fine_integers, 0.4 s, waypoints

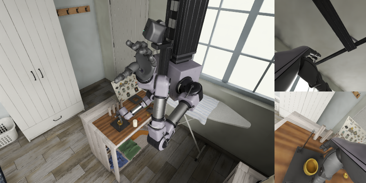R 309 -383 109, 0 1 -100, -3 -100 -1, 96, tips 15 -12 123, 26 104 125, 5 106 126, -11 40 66, -27 38 59. L 512 331 1127, 86 44 25, 36 -18 -92, 96, tips 15 12 123, 26 -105 124, 5 -106 125, -16 -106 122, -40 -102 103. Base. Camera 660 687 1322, -37 -70 -61, -88 47 0
30864,-38304,10939,-31363,420,20,9600,1478,-1218,12295,2579,10419,12486,500,10626,12550,-1132,4018,6561,-2706,3763,5905,51201,33092,112675,-13160,5296,-12019,9600,1503,1197,12309,2592,-10544,12443,500,-10621,12530,-1611,-10633,12169,-3972,-10203,10318,0,0,0

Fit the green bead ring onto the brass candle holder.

29047,-39608,20939,-31399,617,44,9600,1496,-1180,12337,2628,10502,12467,500,10623,12545,-1149,4016,6570,-2727,3770,5877,51267,33066,112673,-13164,5289,-12017,9600,1500,1195,12309,2592,-10541,12444,500,-10617,12531,-1612,-10632,12169,-3972,-10201,10319,-34,-5,7
